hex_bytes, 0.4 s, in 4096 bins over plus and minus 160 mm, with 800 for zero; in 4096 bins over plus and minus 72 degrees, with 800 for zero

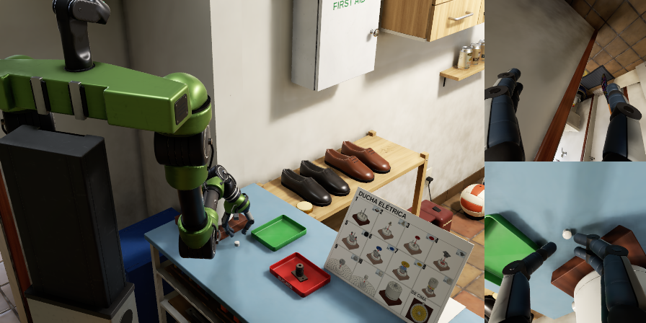R -39 1205 1638, 0 100 1, -100 0 -6, 26, tips 0 -22 146, 12 21 147, -12 20 146. L -855 1017 1924, -21 88 43, -37 33 -87, 126, tips 0 75 145, 12 -74 147, -12 -74 147. Base. Camera 2129, -1 49 87, 100 2 0

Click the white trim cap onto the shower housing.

8117FD8D37F980D800CBA800800800800800800800800800800800800800800800000800800800800800800800800800800800800
